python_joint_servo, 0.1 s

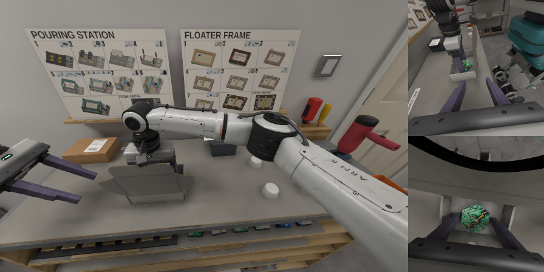R joints 88 -4 -86 67 87 -93 -103, 477 75 878, 0 0 -100, 12 99 0, 98. L joints 106 70 -110 89 145 -79 -87, 437 257 967, -9 -76 -64, -99 12 0, 60. Torso joints 305. Base. Head -12 35. Camera 156 -18 1291, 80 -16 -58, -20 -98 0
right.servo_j([1.544, -0.068, -1.506, 1.165, 1.518, -1.622, -1.795])
right.gripper.move(0.098)
left.servo_j([1.847, 1.223, -1.914, 1.555, 2.539, -1.374, -1.510])
left.gripper.move(0.060)
torso.move(0.305)
base.move(0.000, 0.000, 0.000)
head.move(-0.201, 0.619)

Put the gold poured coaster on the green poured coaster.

right.servo_j([1.572, -0.069, -1.482, 1.163, 1.534, -1.653, -1.794])
left.servo_j([1.847, 1.224, -1.914, 1.556, 2.538, -1.374, -1.510])
head.move(-0.200, 0.619)
